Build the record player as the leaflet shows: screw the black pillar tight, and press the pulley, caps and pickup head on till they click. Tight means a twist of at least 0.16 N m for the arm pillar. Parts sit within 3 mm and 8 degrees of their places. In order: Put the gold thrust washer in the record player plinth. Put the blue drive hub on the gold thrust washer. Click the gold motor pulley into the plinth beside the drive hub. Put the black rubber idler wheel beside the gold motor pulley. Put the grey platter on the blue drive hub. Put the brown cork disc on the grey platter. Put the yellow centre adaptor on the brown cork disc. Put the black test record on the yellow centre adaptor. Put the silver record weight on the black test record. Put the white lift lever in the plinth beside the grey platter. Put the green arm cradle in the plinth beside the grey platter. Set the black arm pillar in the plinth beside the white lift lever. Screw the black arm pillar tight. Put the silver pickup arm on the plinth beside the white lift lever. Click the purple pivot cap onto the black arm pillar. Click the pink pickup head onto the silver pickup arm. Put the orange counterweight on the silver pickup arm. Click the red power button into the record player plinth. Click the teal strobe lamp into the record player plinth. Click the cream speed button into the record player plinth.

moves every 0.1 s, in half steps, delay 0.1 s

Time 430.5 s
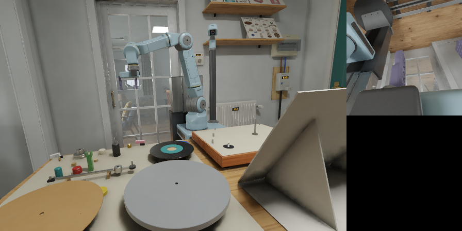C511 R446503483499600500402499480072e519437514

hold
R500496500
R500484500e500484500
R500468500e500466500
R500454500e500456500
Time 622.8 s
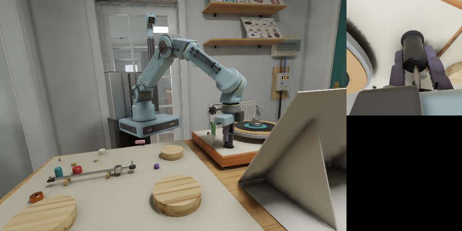C511 R551552392501600499414500449029e502459441

R504500483500612500500
R499500483500614500500e522512510
R498500484500616500500
R493500483500614500500
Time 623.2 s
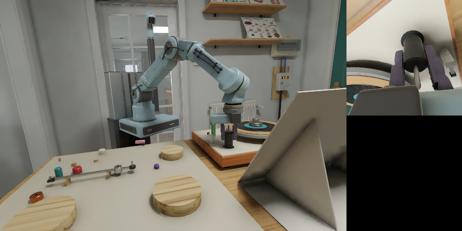C511 R552552389501600499405501532029e508461445

R489500485500616500500
R488500488500616500500
R485500491500616500500
R484500494500616500500
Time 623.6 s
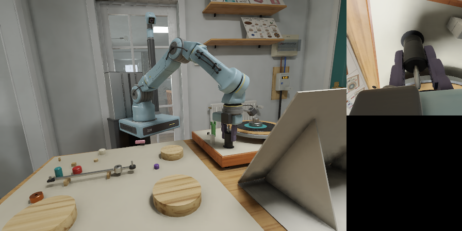C511 R550552387500600499464501593029e513463448

R484500498500614500500
R483500501500616500500
R484500504500616500500
R486500508500616500500
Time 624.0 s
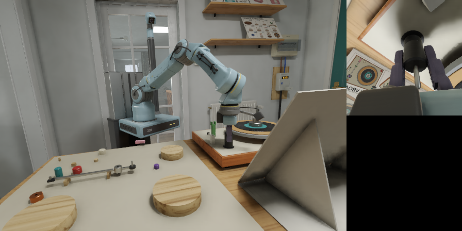C511 R547552387500600499548500588029e519465454

R487500510500616500500e523504525
R491500510500598500500
R494500507500554500500
hold
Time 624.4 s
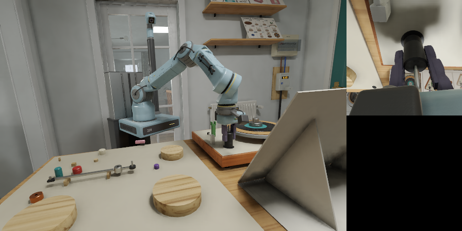C511 R545552389500600500592500539029e523466458

hold
R498500501500498500510
R498500501500498500509
hold
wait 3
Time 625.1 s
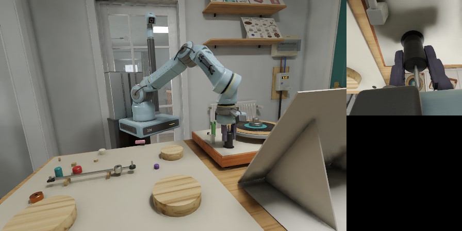C511 R545552389500600500592500538031e523466458

hold
R502502499500500500500
R500500500500498500500
R500500494500460500500
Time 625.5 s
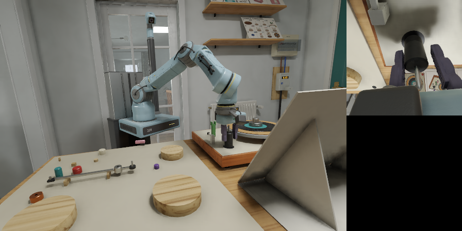C511 R545552389500600500592500539038e523466458

R501500487500414500500
R506500484500392500500
R512500488500384500500
R517500493500384500500
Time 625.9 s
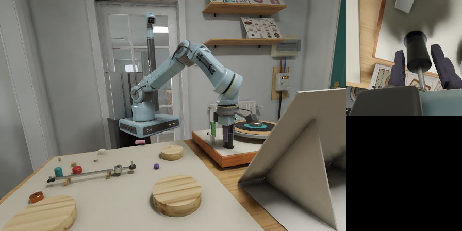C511 R545552386500600499560500580038e519465454

R520500496502384499500
R520500500502386499500
R517500504500386500500
R516500508500384500500
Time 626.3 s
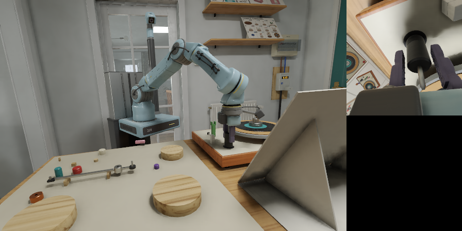C511 R549552386501600500478500598038e514464448

R515500511500384500500
R511500515500382500500
R507498517500386500500
R506498519500384500500
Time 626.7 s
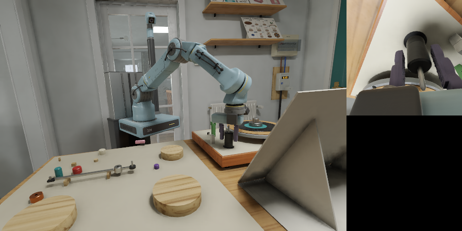C511 R553552388500600499406501535038e508462444

R501500519500384500500
R494500518500384500500
R492500516500384500500
R489500515500386500500e463490479
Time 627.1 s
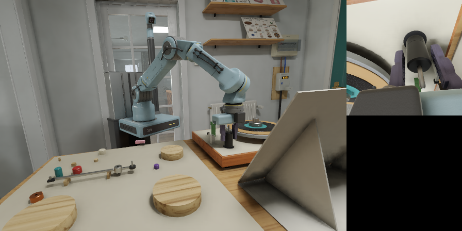C511 R552552392500600499413500450038e502460441

R486500512500388500500
R482500508500386500500
R483500505500386500500
R483500501500388500500
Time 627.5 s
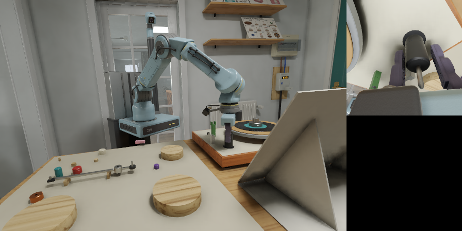C511 R549552395500600499482499402038e494458436

R483500496500390500500
R484500494500392500500
R485500491500396500500
R489500489502398499500
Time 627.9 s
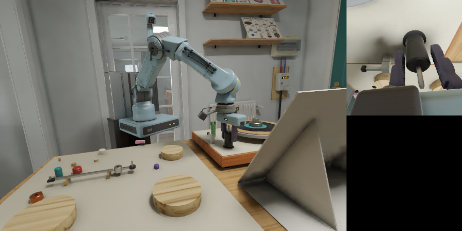C511 R546552394500600498560499420038e487460432

R495502487502396499500e469524472
R498502486500412500486e477524475
R500500489500450500500
hold
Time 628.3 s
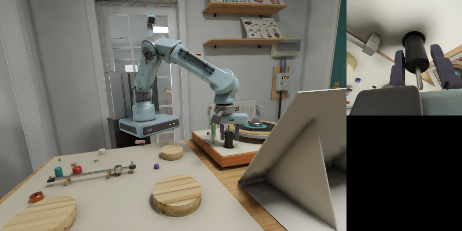C511 R545552391500600499597500476031e483464427

hold
R499500503500502500492
R499500503500502500492
hold
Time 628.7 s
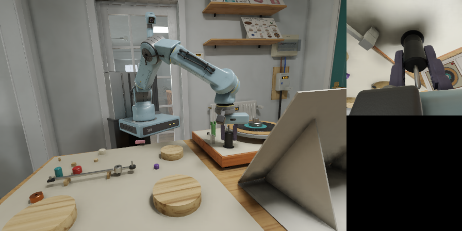C511 R545552391500600499598500479029e483464427

hold
R501500508500544500500e520484518
R505500511500588500500e531478528
R507500512500606500500
R511500511500608500500
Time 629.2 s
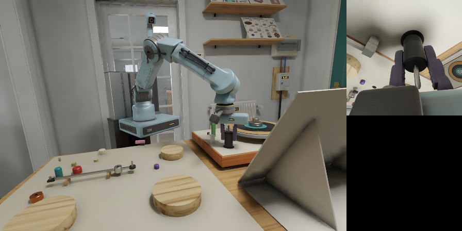C511 R545552392500600499581499441029e488461432

R512500508500608500500
R513500505500608500500
R516500502500612500500
R517500499500614500500
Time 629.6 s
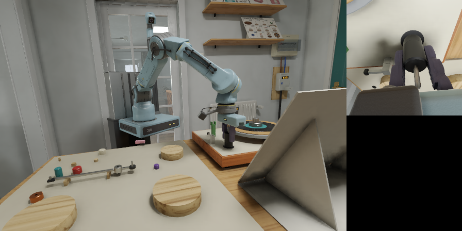C511 R547552394500600499523499403029e492459435

R516500496500616500500
R514500492500614500500
R512500488500616500500
R512500486500614500500
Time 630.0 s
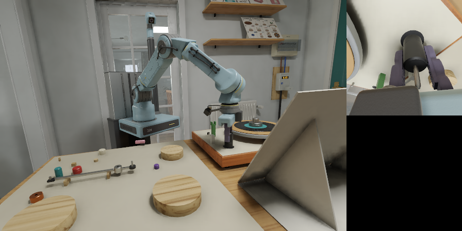C511 R551552393500600499432500426029e502459441

R508500484500616500500
R504500483500614500500
R501500482500614500500e522510510
R497500482500614500500
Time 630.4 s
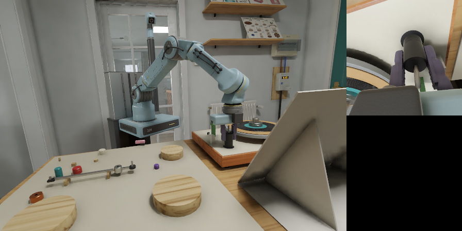C511 R552552391500600499400500494029e507461444

R493500483500616500500
R489500485500616500500
R486500488500616500500
R485500491500614500500
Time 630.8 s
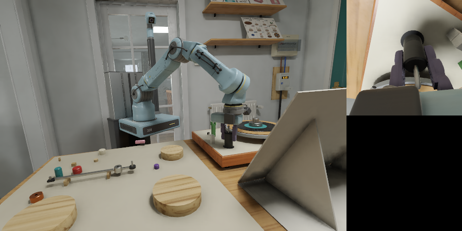C511 R551552387501600499440501580029e513463448

R484500494500616500500
R482500499500614500500
R483500501500614500500
R483500505500616500500
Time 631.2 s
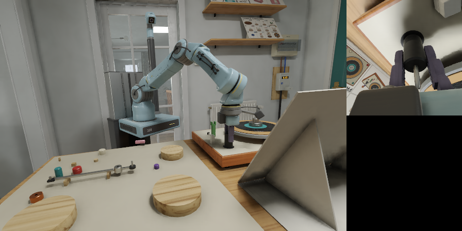C511 R548552387501600499522500598029e519465453

R484500509500616500500
R488500512500616500500
R491500510500588500500
R496500506500542500500
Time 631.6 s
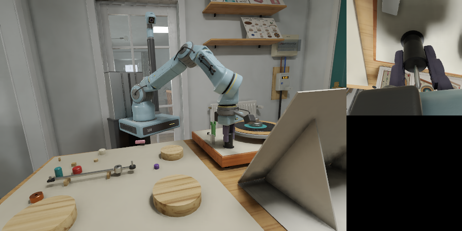C511 R545552388501600499588500548029e525467459

R497500503
hold
hold
R500500500500500500500
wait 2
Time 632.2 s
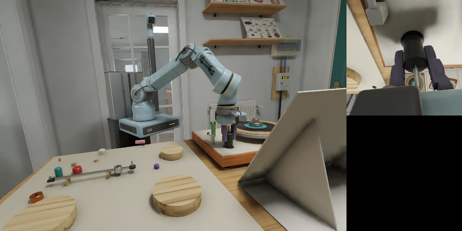C511 R545552389501600499593500538029e525467460

hold
R500500500500500500510
hold
hold
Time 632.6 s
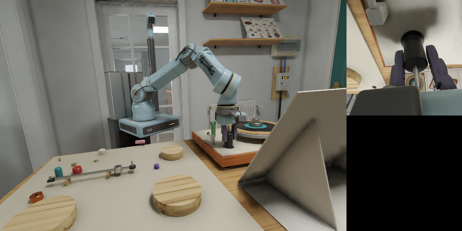C511 R545552388501600499593500538039e525468459

hold
R501500497500482500500
R501500493500438500500
R503500486500404500500
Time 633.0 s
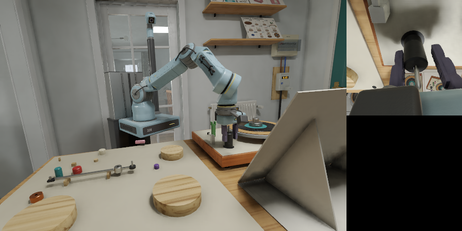C511 R545552388501600499583500556039e524467458

R507500486500388500500
R515500489500384500500
R519500494500384500500
R518500497500386500500
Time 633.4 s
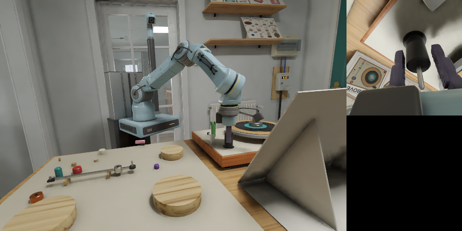C511 R548552386501600499512501599039e518465452

R516500502500386500500
R518498506500384500500
R517498510500382500500
R514500514500386500500
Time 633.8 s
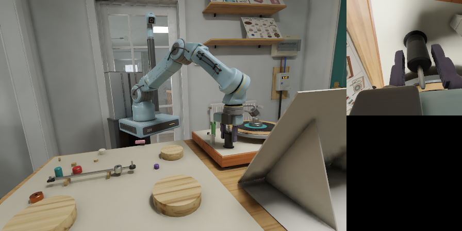C511 R552552387501600499432501573039e513464447

R509502516501384502500
R505500517501384502500
R503500518500386500500
R499500518500386500500
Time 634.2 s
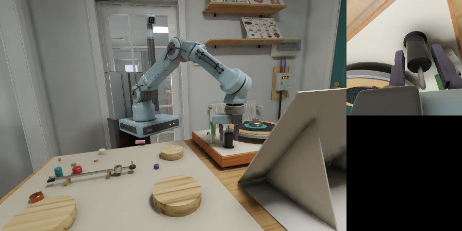C511 R553552390500600499400500506039e509462445

R494500518500384500500
R492500516500386500500
R486498514500386500500
R485500511500384500500
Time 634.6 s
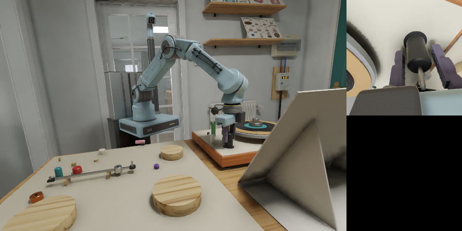C511 R551552394500600499440499420039e501459441

R483500507500386500500
R482500503500388500500
R480500500500386500500e458502472
R481500497500390500500
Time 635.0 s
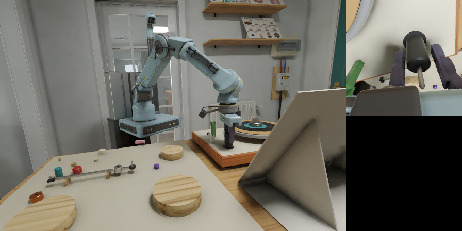C511 R548552395500600499521499402039e493458436

R484500494500392500500
R487500490500394500500
R492502486502400499500
R498500484502400499485e476524473
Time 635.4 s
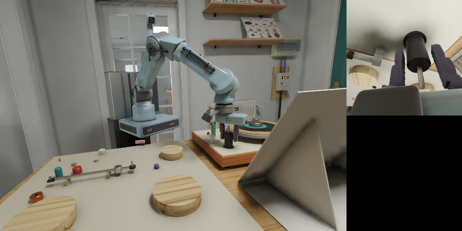C511 R545552393500600499580499439039e488459432

R499500487500424500500e480520478
R500500494500468500500
R500500500500494500500
R500500500500500500500
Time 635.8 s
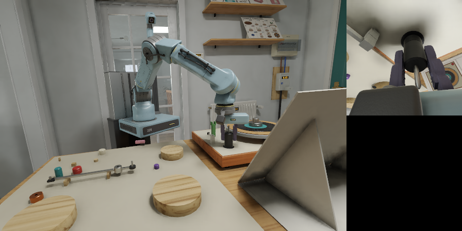C511 R545552391500600499598500478029e484463428

hold
R500500500500500500492
hold
hold
hold
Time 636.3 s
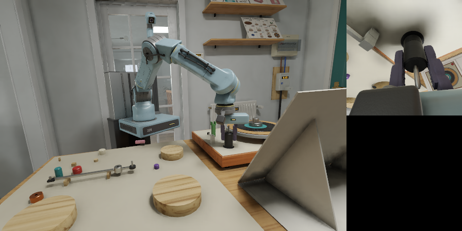C511 R545552391500600499598500479029e484463428

hold
R502500506500542500500
R505500511500584500500
R509500511500602500500
R510500509500602500500
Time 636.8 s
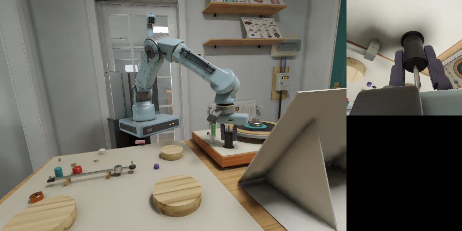C511 R546552392500600499575499434029e487461431

R512500508500606500500
R513500505500610500500
R514500503500610500500
R515500500500612500500e528500516
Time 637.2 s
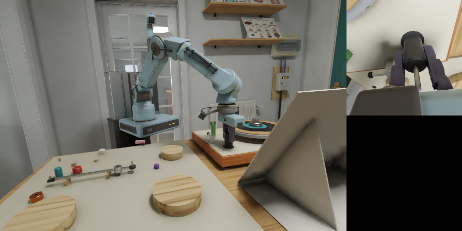C511 R548552394500600499514499401029e492459435

R516502496500614500500
R515502494500616500500
R513502490500614500500
R510502487500614500500
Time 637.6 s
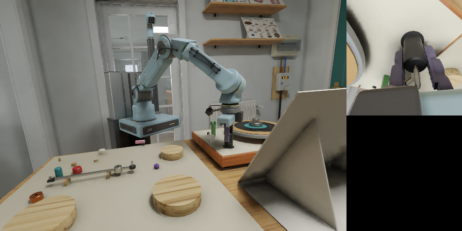C511 R551552393500600499426500433029e501460440

R507502486500614500500
R505502485500616500500
R502502484500616500500
R498502484500614500500
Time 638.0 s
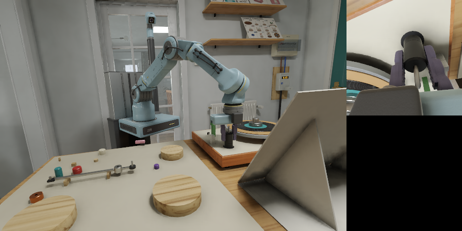C511 R552552390500600499401500514029e507461444

R496502484500614500500
R492502486500614500500
R489502489500614500500
R488502492500616500500
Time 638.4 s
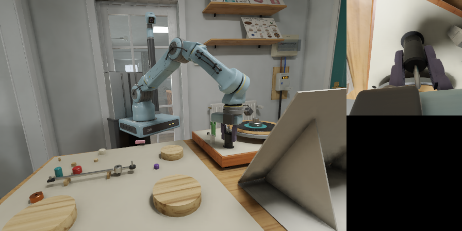C511 R550552387501600499447501585029e513463448

R487502495500614500500e517504515
R486502497500616500500
R486502502500614500500
R487502505500614500500
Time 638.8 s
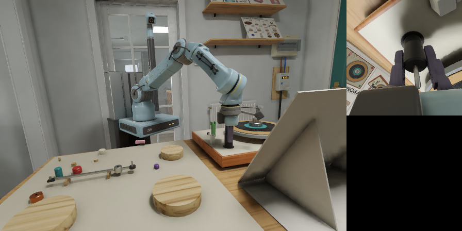C511 R548552387501600499520500598029e516464450

R488502507500616500500
R489502511500616500500
R493502509500592500500
R498502505500548500500
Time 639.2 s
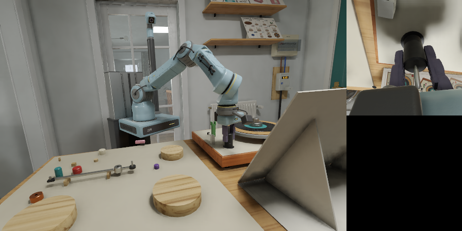C511 R545552389501600500590499543029e523466458

hold
hold
R500502500500498500510
hold
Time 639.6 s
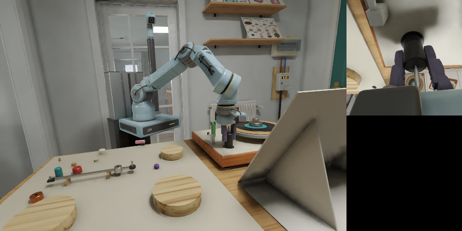C511 R545552389501600499592500538029e524466459

hold
hold
R502500499500494500500
R501500493500456500500
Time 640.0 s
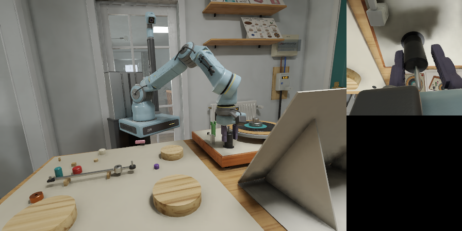C511 R545553389501600500592500539039e524466458

R503500486500412500500
R506500484500390500500
R512500488500386500500
R517500493500386500500
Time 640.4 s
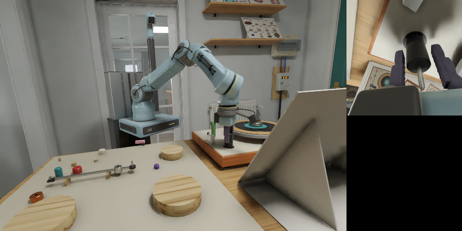C511 R547553386501600499539500592039e518465452

R518500497500386500500
R518498501500384500500
R519498503500386500500
R516500508500384500500
